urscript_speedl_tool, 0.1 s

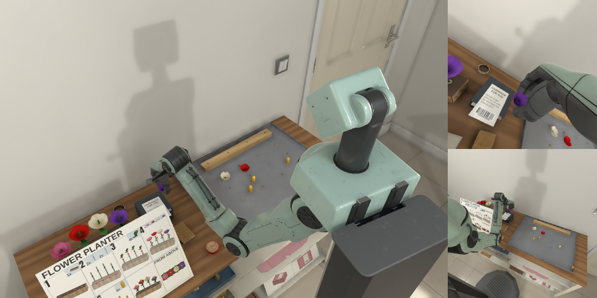R -241 1035 928, 1 100 0, -53 1 85, 36, tips 19 27 149, 31 82 150, 8 83 150, -14 49 78. Base. Camera 1215, -1 67 74, 100 1 0

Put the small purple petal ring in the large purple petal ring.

speedl(in_tool([0.275, -0.008, -0.040, 0.03, 0.00, -0.39]), a=5)
rq_move(181)
set_thumb([0.000, 0.000, 0.000])
set_index([0.000, 0.000, 0.000])
set_middle([0.000, 0.000, 0.000])
set_ring([0.000, 0.000, 0.000])
set_base([0.000, 0.000, 0.00])
